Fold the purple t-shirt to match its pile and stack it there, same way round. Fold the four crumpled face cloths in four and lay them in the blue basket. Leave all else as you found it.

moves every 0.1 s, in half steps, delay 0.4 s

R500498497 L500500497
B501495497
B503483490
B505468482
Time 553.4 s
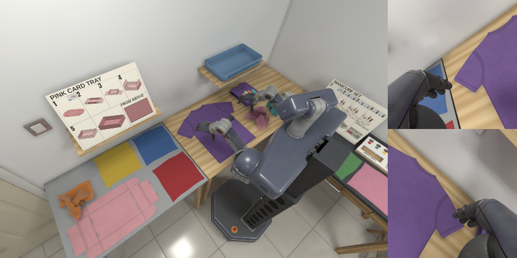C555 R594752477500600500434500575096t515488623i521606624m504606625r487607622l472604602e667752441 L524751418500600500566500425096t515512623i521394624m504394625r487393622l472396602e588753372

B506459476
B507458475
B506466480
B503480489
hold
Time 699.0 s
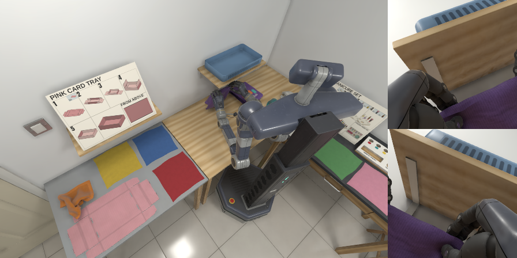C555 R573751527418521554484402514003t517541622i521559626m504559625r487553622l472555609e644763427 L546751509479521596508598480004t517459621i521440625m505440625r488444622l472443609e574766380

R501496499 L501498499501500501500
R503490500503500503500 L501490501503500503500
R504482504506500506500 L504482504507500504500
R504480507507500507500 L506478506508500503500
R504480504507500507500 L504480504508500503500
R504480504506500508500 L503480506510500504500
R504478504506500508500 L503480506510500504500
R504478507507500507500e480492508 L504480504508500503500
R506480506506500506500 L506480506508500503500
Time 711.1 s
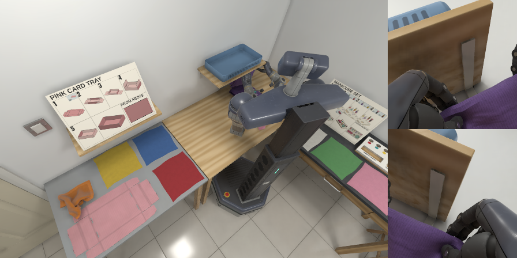C555 R630744579418523553483403515003t517541622i521559626m504559625r487553622l472555609e646757482 L603744561480523595508597479004t517459621i521440625m505440625r488444622l472443609e578765436

R511514480493500490500 L513514479490500496500r500501500
R511516477494500492500 L511512477489500497500m500504499r500501500
R511516477494498492500 L511514477489500497500r500502500l500501500
R511514480493498493500 L511514480490500496500t500489496
R507508487496500496500 L507508487i500510497m500504498
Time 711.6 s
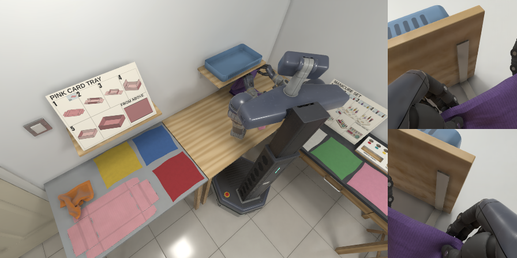C555 R634749573421534551474406523003t517541622i521559626m504559625r487553622l472555609e648760477 L607750555481533592512594469004t517460622i521441625m504441625r487445622l473443609e579766432

hold
hold
R497498497 Lm500504498
Lr500501500l500501500
hold
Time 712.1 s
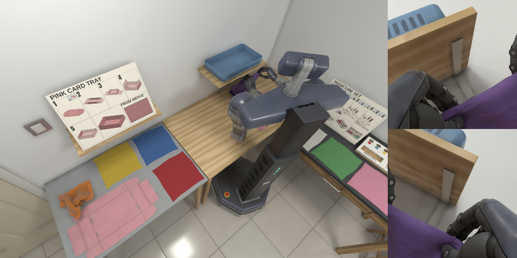C555 R637753569423540549470408526003t517541622i521559626m504559625r487553622l472555609e649762474 L610753551481540590514591462004t517460622i521441626m504441625r487446622l473444609e579767430

hold
R504510490496500496500 L506512489494500497500
R510524482493500490500 L510524482489500494500t500488496
R513528476492500489500 L511528477487500496500
R513528476492500489500 L513528476487500496500
R513528479490500490500e503504489 L513530479487500496500i499510496m500505498
R513528479490500490500e501504490 L513530479487500496500
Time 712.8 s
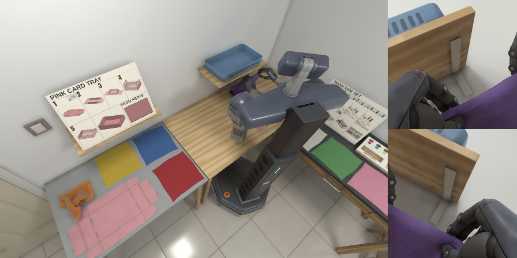C555 R638757567425545548466411530003t517541622i521559626m504559625r487553622l472555609e650763473 L611756549482545587516589457004t517460623i521441626m504441625r487446622l472445609e579767429

R511528477492500489500l500499500 L513528479486500494500
R513528479492500489500 L513528479486500494500
R511526480492500489500 L510528482487500496500
R508526483493500490500 L508528483489500497500
R507528484492500492500 L508528486489500494500
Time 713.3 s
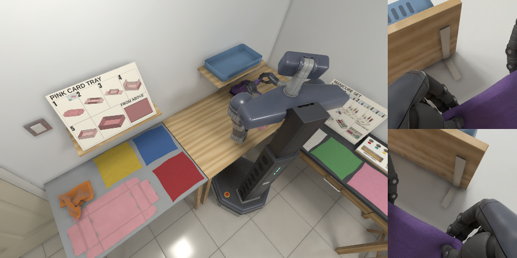C555 R642765562429555544458417537003t517541622i521559626m504559625r487553622l472555609e652765468 L615765544485555582520583448003t516460623i520441625m504442625r487446622l472445609e579767426

R507528484492500492500 L508528486489500494500
R508526486493500490500 L508526486487500496500
R508528486492500489500 L507528484487500496500
R507528484492500489500 L507528484489500494500
R506526486493500490500 L507528484490498496500
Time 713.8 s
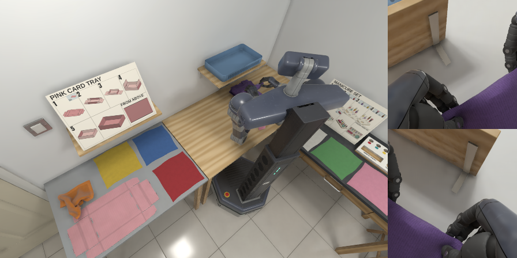C555 R645773558434565539451424543003t517540623i521559626m504559625r487553622l472554609e654766465 L618773539487565575523575439003t516460623i520441625m504442625r487446622l472445609e579768425

R506522489493500493500 L506524489492498497500
R504520490493500493500 L506518492492500497500
R503518492494500494500 L504516493492500497500
R501518493496500493500 L501518493493500496500
R501518493496500493500 L501518493493500496500
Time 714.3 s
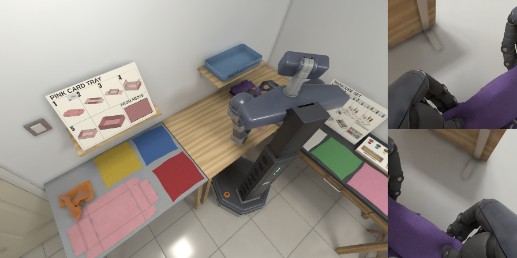C555 R647781554441573534445432549003t517540623i521559625m504559625r487553622l472554609e655767462 L620781536489573568526568431003t516460623i520442625m504442625r487446622l472445609e579767424

R501516493494500494500 L503518492492500497500
R501518493494500494500 L504518493492500497500i500510497
R501516493496500493500 L503518494494500497500
R503510494 L501510496496500499500
Lr500501500
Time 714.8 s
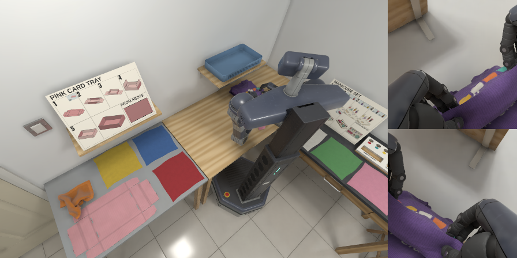C555 R648786552445578530441438552003t517540623i521559625m504559625r487553622l472554609e655767461 L621786534492578562528561426003t516460623i520442625m504442625r487446622l472445609e580767424

L497500497t500487495
hold
hold
L499498499
R499498496499500499500i499490497 L499496499t500488496
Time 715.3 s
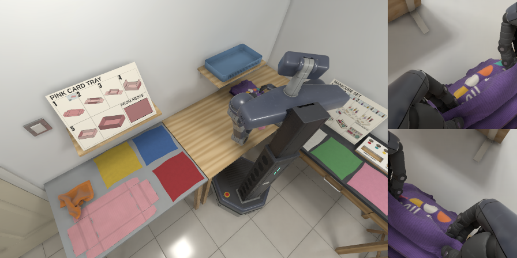C555 R649789552447580528439441553004t517540623i521559625m504559625r487553622l472554609e656768461 L622789533492580559529558424003t517460623i521442626m504442625r487447622l472445609e580767424

R499496496t500508498i499493498m500497499r500501500l500502500 L500496497499500499500t500492497i500507497m500503499r500499500l500499500
R499496496499500499500t499499500i500499499m500501500r500506500l500506500 L501496496t499501500i500501499m500499500r500494500l500494500
R500496497497500497500t498493501i500503500m500503500r500508500l499509500 L501496496499500499500t499507501i500497500m500497500r500493499
R500496497t498492501i500503500m500503500r500508500l500508500 L500496497497500500500t498508501i500496500m500496500r500492499l499492500
R500494497499500499500t498490501i500506500m500505500r500507500l500507500 L500496497497500500500t498510501i500494500m501494500r500493500l500492500
R500496494499500499500t499492501i500504500 L500496497499500499500t499506500i500496500m500496500
R501496496t500493500i500505500m500505500r500505500l500505500 L501494496499500499500t500505500i500495500m500496500r500495500l501494500
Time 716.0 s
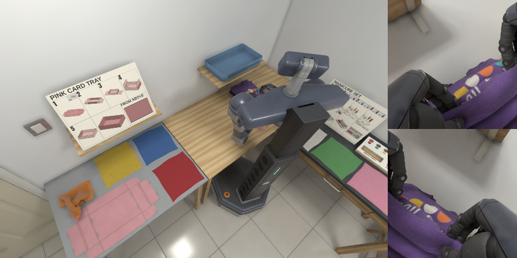C555 R649789551448581527439443554006t516538623i521559625m504560625r487556622l472558609e656768461 L622788533493581558529558424006t516462623i521441625m504441625r487443622l472442609e580767424

R500494497499500499500t500497500 L501494496499500499500m500497500r500496500
R500494497t500497500i500504500m500504500r500505500l500505500 L501496496499500499500t500504500i500496500m500496500r500495500l500495500
R499496496500500497500i500503500m500503500l500504500 L499496496499500499500i500497500m500496500
R499496496t500496500i500504500m500504500r500505500l500505500 L499496496497500500500t500504500i500496500m500495500r500496500l500495500
R499494496497500497500t500497500 L501496496497500500500t500504500i500496500r500497500
